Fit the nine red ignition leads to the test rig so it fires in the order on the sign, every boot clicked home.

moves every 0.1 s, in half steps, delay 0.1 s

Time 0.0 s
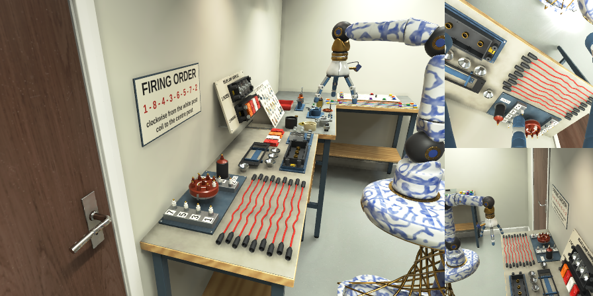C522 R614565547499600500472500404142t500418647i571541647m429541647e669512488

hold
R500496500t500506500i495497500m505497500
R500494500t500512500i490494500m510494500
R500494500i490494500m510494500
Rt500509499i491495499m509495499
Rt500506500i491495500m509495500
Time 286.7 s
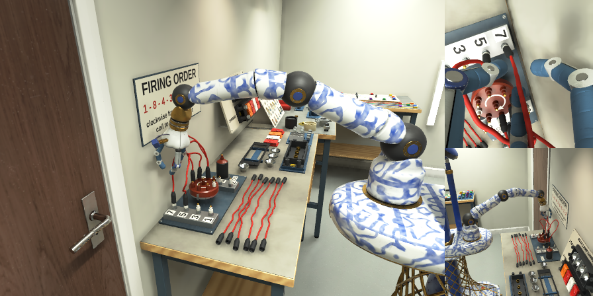C522 R454600473472595510461479589030t500477647i520512647m480511647e550538449

R541424464e540436468
R549442466
R545464473
R535482481
R517494490
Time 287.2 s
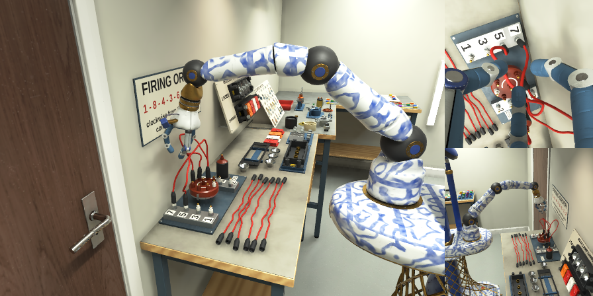C522 R464584465472595510461479589030t500477647i520512647m480511647e560522443

hold
hold
hold
R509504496496502499500
R523512494492506500500
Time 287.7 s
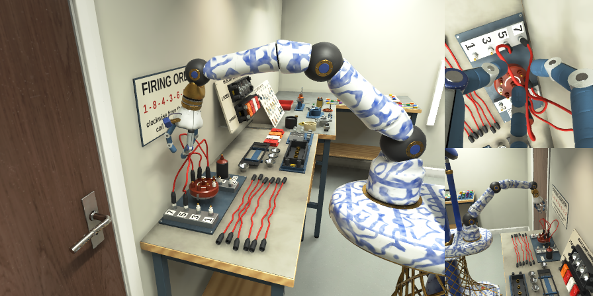C522 R466584464472596510461479590030t500477647i520512647m480511647e562519442

R542524491485514502500
R558534487477518502500
R573546483470522502500
R584554482466526501500
R591558480463528498500
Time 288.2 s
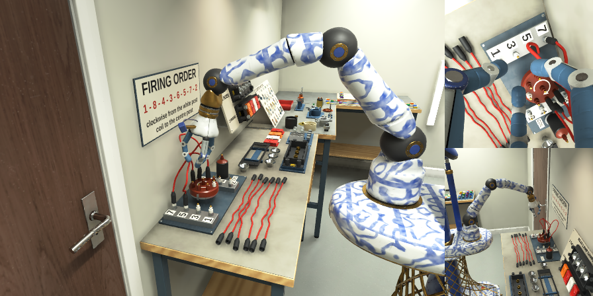C522 R479593460471596496474496597030t500477647i520512647m480511647e570511443

R591558480464526496500
R589558480464526496500
R589560480462526493500
R591560480463524492500
R589560480463524492500
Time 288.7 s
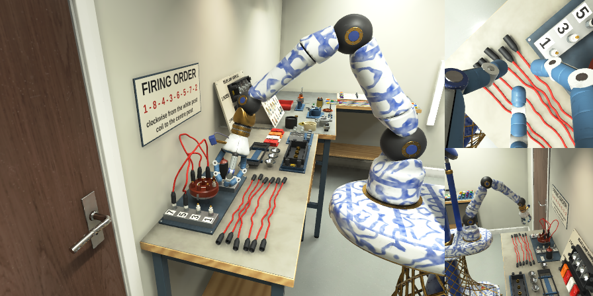C522 R503609454470591472498529596030t500477647i520512647m480511647e582504450

R589560480463524490500
R589560480463522490500
R587560479462522487500e485516539
R583562478462522487500
R567560477468518487500
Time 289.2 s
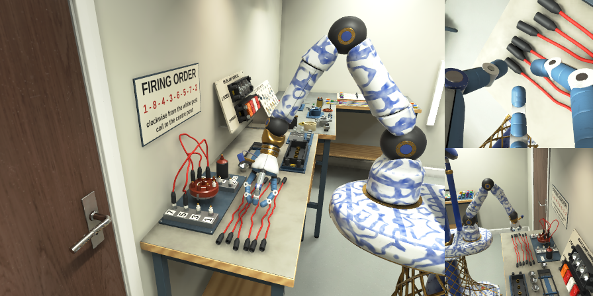C522 R525624448469581450521557579030t500477647i520512647m480511647e583504459

R549556481474514488500
R529544485481510493500
R513530489489506495500
R504516493
hold
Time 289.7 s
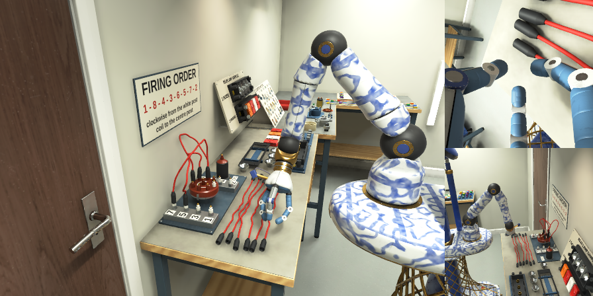C522 R535636443469573439533568565030t500477647i520512647m480511647e575513469

hold
hold
R496508493500496500500
R491516481500490500500
R482528468502484501500
R477536458504482501500
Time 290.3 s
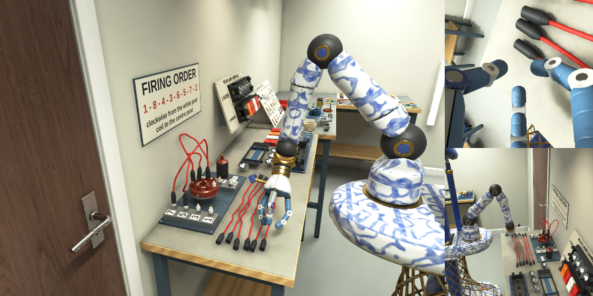C522 R533638440472573438530568567030t500477647i520512647m480511647e572515470

R480538461504482501500
R485534471502486501500
R494530484
R498526493
R501518498i499500500
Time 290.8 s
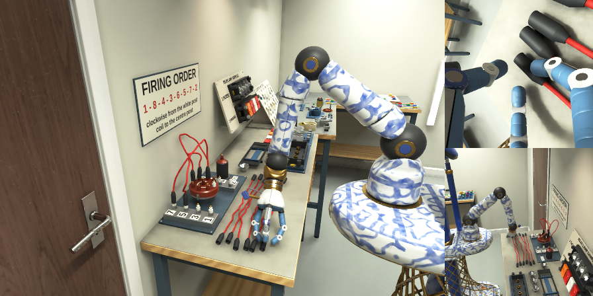C522 R529648433480574436521567571030t500477647i521511647m480511647e564523468

R500514500
hold
hold
Ri500502500
Rm500502500
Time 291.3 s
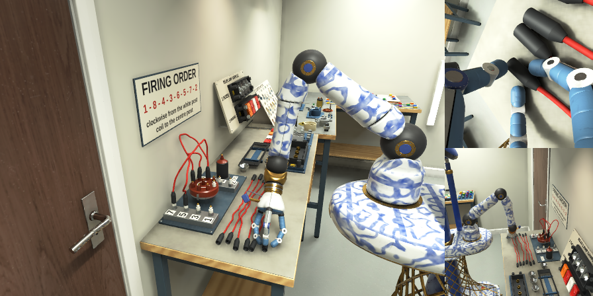C522 R529650433479574436521567571028t500477647i520510646m480510647e562525469

Rt500507500i493498500m508497500
Ri489496500m511496500
Ri490497500m510496500
hold
Rm506499499
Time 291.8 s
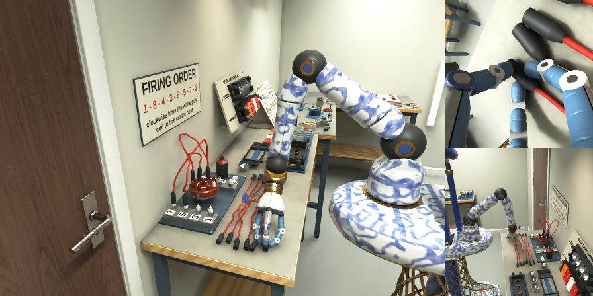C522 R529650433479574437521567571016t500484647i515507648m486507648e562525469

hold
hold
hold
hold
hold
R499494498
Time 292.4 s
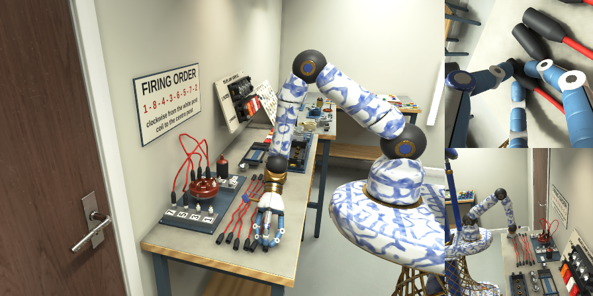C522 R529650433479574436521567571016t500484647i515507648m486507649e562525469

R495484496
R488464497500502500500
R483444495500504500500
R479422492500510500500
R476406491502516499500
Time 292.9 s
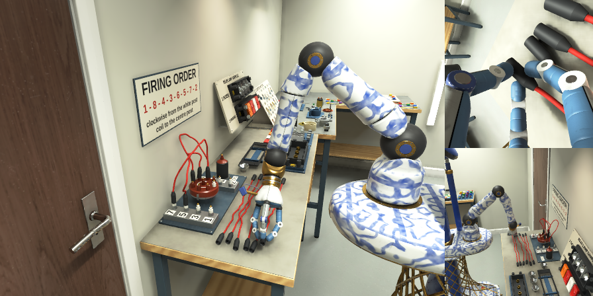C522 R527641432478575437523567571016t500484647i515507648m486507649e566520466

R471400494502522499500
R465404498502526501500
R456426515500528500500
R447450533500530500500
R437482555499530502500
